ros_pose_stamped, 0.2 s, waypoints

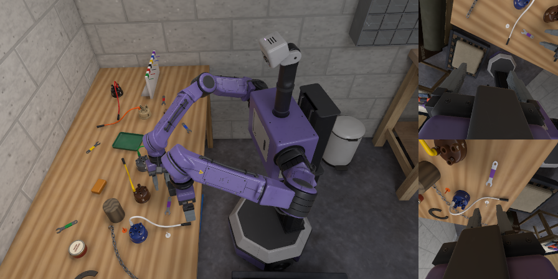R 580 99 181, 7 31 -95, -97 -18 -13, 36. L 486 329 381, 0 0 -100, 0 -100 0, 94. Base. Camera 475 816 1186, -10 -67 -74, -98 21 -6
right_pose: {position: {x: 0.5797, y: 0.0992, z: 0.1808}, orientation: {x: -0.765, y: 0.624, z: 0.069, w: 0.144}}
right_gripper: {position: 0.0363}
left_pose: {position: {x: 0.4860, y: 0.3295, z: 0.3806}, orientation: {x: -1.000, y: 0.000, z: 0.000, w: 0.000}}
left_gripper: {position: 0.0940}
base: {forward: 0.0000, left: 0.0000, turn_left: 0.000}

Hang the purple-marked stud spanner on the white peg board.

right_pose: {position: {x: 0.5824, y: 0.1011, z: 0.1197}, orientation: {x: -0.692, y: 0.698, z: 0.096, w: 0.160}}
left_pose: {position: {x: 0.4863, y: 0.3297, z: 0.3798}, orientation: {x: -1.000, y: 0.000, z: 0.000, w: 0.000}}
base: {forward: 0.0005, left: 0.0000, turn_left: 0.001}
